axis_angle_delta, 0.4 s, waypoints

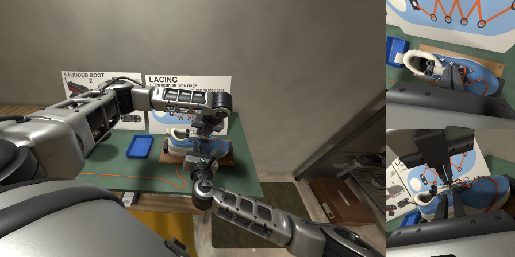R 412 177 108, 84 49 -23, 42 -86 -29, 13. L 471 201 125, 20 40 -90, 46 -84 -27, 3. Base. Head 28 45. Camera 112 39 531, 63 34 -70, 48 -88 0

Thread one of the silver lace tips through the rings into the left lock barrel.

right position: 0.0 0.0 0.0; rotation: -0.76 0.64 0.10 0.1
left position: -1.0 -0.3 -0.3; rotation: 0.82 0.57 -0.01 0.4; gripper: 0.0
